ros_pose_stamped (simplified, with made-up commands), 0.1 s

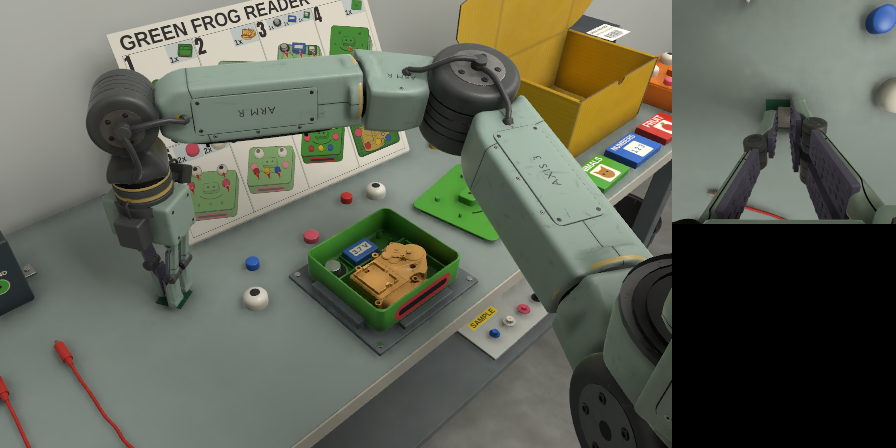R 716 231 25, 0 0 -100, -77 -64 0, 11. Camera 162 342 555, 64 -42 -64, -56 -83 -1
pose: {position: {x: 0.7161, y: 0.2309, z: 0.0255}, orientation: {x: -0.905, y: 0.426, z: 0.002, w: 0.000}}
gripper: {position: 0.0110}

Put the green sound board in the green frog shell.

pose: {position: {x: 0.7158, y: 0.2302, z: 0.0305}, orientation: {x: -0.905, y: 0.426, z: 0.000, w: 0.001}}
gripper: {position: 0.0000}
